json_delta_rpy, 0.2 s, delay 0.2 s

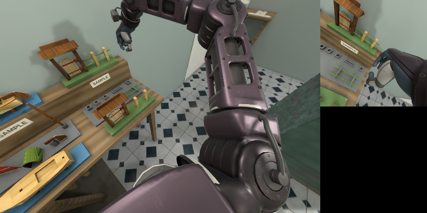R 610 -152 1041, -14 11 -98, 96 26 -10, 10, tips 14 22 91, 15 52 91, 6 37 63, -8 34 55, -18 33 50. Base. Camera 114 -40 1285, 50 -30 -81, -51 -86 0

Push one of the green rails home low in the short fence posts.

{"arm": {"position": {"x": 0.7, "y": -1.3, "z": -43.8}, "rotation": {"roll": 0.9, "pitch": 1.8, "yaw": 0.5}, "grip": 0.06, "thumb": {"thumb_x": 0.0, "thumb_y": 3.2, "thumb_z": -0.1}, "index": {"index_x": -0.8, "index_y": 1.7, "index_z": -0.1}, "middle": {"middle_x": 0.8, "middle_y": 0.0, "middle_z": -0.1}, "ring": {"ring_x": 0.0, "ring_y": -0.1, "ring_z": -0.2}, "little": {"little_x": -0.1, "little_y": 0.8, "little_z": 0.5}}}
